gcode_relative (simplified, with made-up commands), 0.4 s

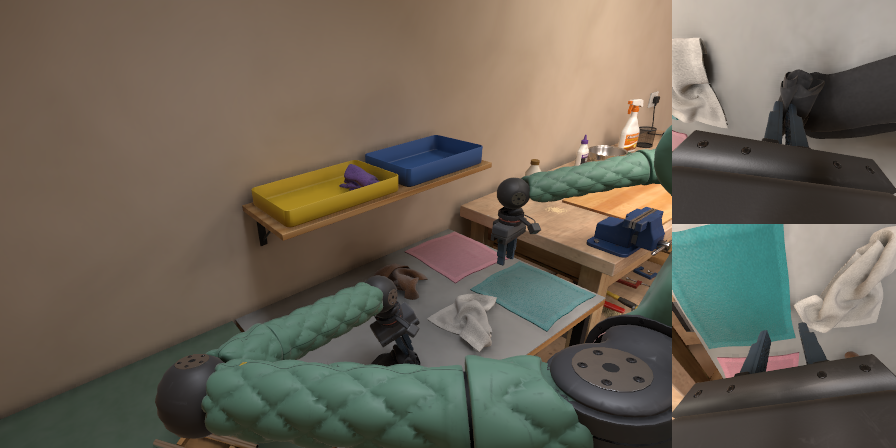R 620 -361 163, 0 0 -100, -9 100 0, 40. L 607 54 57, -9 -36 -93, 24 90 -37, 6. Camera -49 678 856, 75 -50 -43, -57 -82 -6

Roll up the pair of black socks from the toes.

T1 G91 G1 X0.0 Y0.0 Z0.0 A0.0 B0.0 C0.0 S40.8
T2 G91 G1 X4.8 Y20.6 Z2.1 A-10.4 B2.3 C5.0 S5.0
